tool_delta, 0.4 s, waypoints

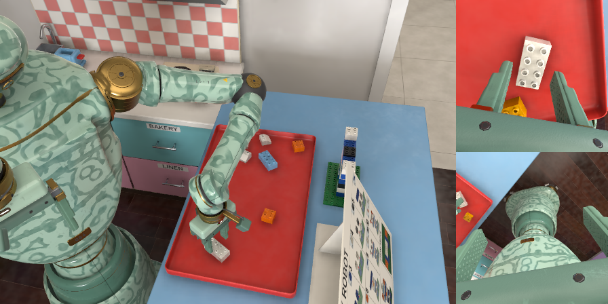R -304 491 296, 0 100 0, -75 0 -67, 110. L -84 906 548, 0 100 -1, -69 -1 -72, 44. Base. Camera 964, -4 73 69, 100 6 0

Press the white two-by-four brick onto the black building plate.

R500500500 L498500533501500500500 B500500500
